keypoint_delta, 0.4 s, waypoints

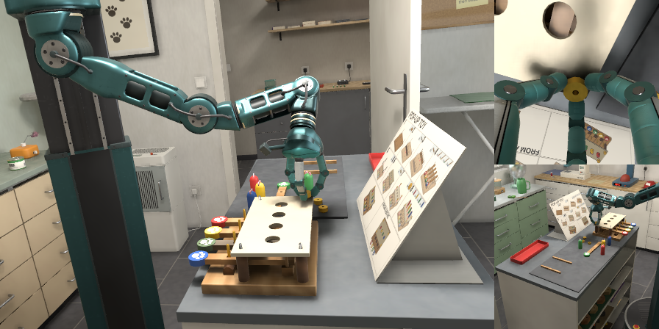R 108 353 933, 0 100 -1, 35 0 94, 22, tips 0 -20 153, 16 9 153, -17 10 153. Base. Camera 466, -3 28 96, 100 10 0

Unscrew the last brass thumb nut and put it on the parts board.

R500500499512500517489499488t500508496i491495495m511494494 B500500500
